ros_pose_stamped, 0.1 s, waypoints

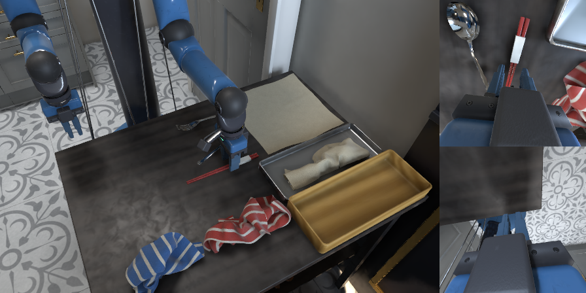R 376 -27 82, 0 0 -100, 51 -86 0, 14. L 424 423 27, 0 0 -100, 86 51 0, 34. Base. Camera 1026 428 790, -65 -4 -76, -5 100 -1
right_pose: {position: {x: 0.3762, y: -0.0265, z: 0.0824}, orientation: {x: 0.965, y: 0.263, z: -0.002, w: 0.002}}
right_gripper: {position: 0.0139}
left_pose: {position: {x: 0.4236, y: 0.4233, z: 0.0265}, orientation: {x: -0.494, y: -0.869, z: -0.001, w: 0.002}}
left_gripper: {position: 0.0344}
base: {forward: 0.0000, left: 0.0000, turn_left: 0.000}

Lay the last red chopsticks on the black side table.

right_pose: {position: {x: 0.3758, y: -0.0263, z: 0.0826}, orientation: {x: 0.965, y: 0.263, z: -0.002, w: 0.002}}
left_pose: {position: {x: 0.4233, y: 0.4226, z: 0.0142}, orientation: {x: -0.502, y: -0.865, z: 0.001, w: -0.003}}
base: {forward: -0.0003, left: 0.0000, turn_left: 0.000}
